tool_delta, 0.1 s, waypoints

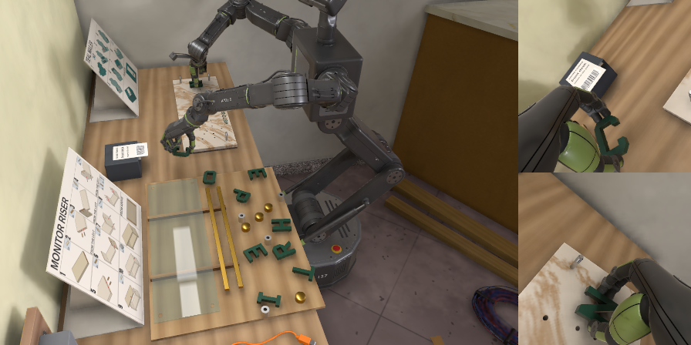R -268 944 1724, 0 100 0, -21 0 98, 35, tips 16 21 124, 23 71 125, 7 71 124, -10 43 56, -22 42 51. L -251 888 1161, 0 100 0, 99 0 -17, 52, tips 15 -13 124, 23 -80 125, 6 -80 125, -10 -43 56, -22 -42 51. Base. Camera 984, 1 65 76, 100 -1 0

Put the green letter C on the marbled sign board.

R500500507499499499485t502529491i499485496m500487496r500500500l500500500 L500500500500501499485t503470494i499515498m500515496r500500500l501501501 B500500500
